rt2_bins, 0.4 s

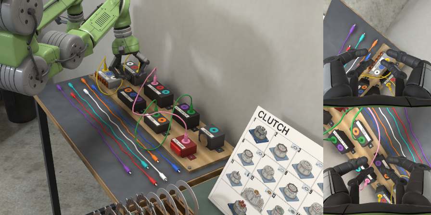R 502 11 162, 8 -20 -98, -82 54 -17, 36, tips 18 -26 131, 18 26 130, -18 16 147, -18 -16 147. L 447 341 144, 9 17 -98, 80 57 17, 36, tips 18 26 131, 18 -26 130, -18 -16 147, -18 17 146. Base. Camera -161 -1246 904, 45 72 -52, 85 -53 1

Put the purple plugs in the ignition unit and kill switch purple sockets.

0 81 49 121 73 159 153 182 128 128 128 128 128 128 128 128 128 128 128 128 98 130 110 180 157 103 181 128 128 128 128 128 128 128 128 128 128 128 128 128 128 128
